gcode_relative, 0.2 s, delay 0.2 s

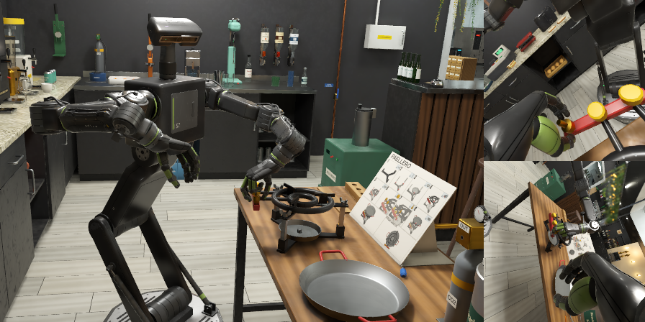R 404 -428 312, 42 2 -91, 15 98 9, 27, tips 15 26 125, 21 68 126, 4 68 125, -13 69 122, -27 70 109. L 454 -82 170, 0 0 -100, 79 61 -1, 31, tips 15 -24 124, 24 -70 125, 7 -70 125, -10 -40 66, -21 -39 59. Base. Camera 1131 -1421 734, -46 84 -28, 87 49 5

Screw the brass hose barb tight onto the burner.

T1 G91 G1 X0.1 Y0.6 Z0.2 A0.0 B0.0 C0.0 S27.2
T2 G91 G1 X-0.6 Y0.7 Z0.2 A0.4 B0.0 C19.8 S31.3
